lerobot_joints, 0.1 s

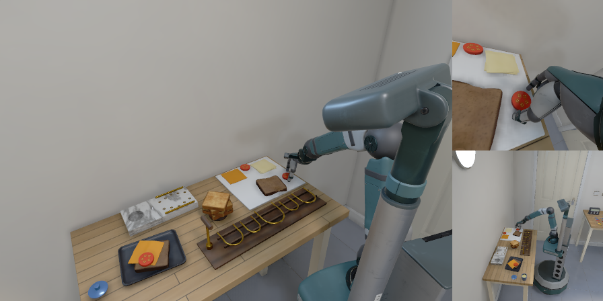R joints 2 8 119 13 24, 581 9 26, 9 24 -97, 93 -36 0, 39, tips 15 9 125, 15 84 125, 6 43 74. Torso joints 456. Camera -306 504 731, 84 -20 -50, -26 -96 -4
{"j1.pos": 2.0, "j2.pos": 8.4, "j3.pos": 119.2, "j4.pos": 12.9, "j5.pos": 24.2, "grip.pos": 41, "thumb_x.pos": 15.0, "thumb_y.pos": 9.5, "thumb_z.pos": 124.6, "index_x.pos": 14.9, "index_y.pos": 83.9, "index_z.pos": 125.4, "middle_x.pos": 6.2, "middle_y.pos": 43.4, "middle_z.pos": 74.5, "t1.pos": 456.1}

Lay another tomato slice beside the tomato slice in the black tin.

{"j1.pos": 2.0, "j2.pos": 8.7, "j3.pos": 119.3, "j4.pos": 12.5, "j5.pos": 24.2, "grip.pos": 41, "thumb_x.pos": 15.2, "thumb_y.pos": 9.7, "thumb_z.pos": 124.5, "index_x.pos": 14.9, "index_y.pos": 84.2, "index_z.pos": 125.4, "middle_x.pos": 6.2, "middle_y.pos": 43.4, "middle_z.pos": 74.1, "t1.pos": 456.1}
